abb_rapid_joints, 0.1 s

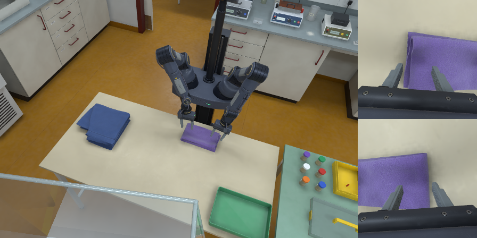R joints -15 51 7 125 -105 19 122, 373 -28 71, 21 18 -96, 0 -98 -19, 60. L joints 0 41 -10 131 7 -5 -16, 374 181 64, 21 -19 -96, -1 -98 19, 60. Torso joints 592. Base. Camera 1384 206 1410, -61 -18 -77, -33 94 5
T_ROB_R: MoveAbsJ [-14.9,51.3,7.4,125.1,-104.9,19.0,122.5], vmax, fine, tool0;
T_ROB_R: g_MoveTo 60.2;
T_ROB_L: MoveAbsJ [0.3,41.4,-9.9,130.5,6.9,-5.0,-15.6], vmax, fine, tool0;
T_ROB_L: g_MoveTo 60.1;
Set_torso [591.6];
Set_base [0.0,0.0,0.0];

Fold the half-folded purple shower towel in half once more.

T_ROB_R: MoveAbsJ [-14.1,52.5,8.5,124.6,-107.2,19.9,125.1], vmax, fine, tool0;
T_ROB_L: MoveAbsJ [0.1,41.4,-9.9,130.6,7.0,-5.0,-15.6], vmax, fine, tool0;
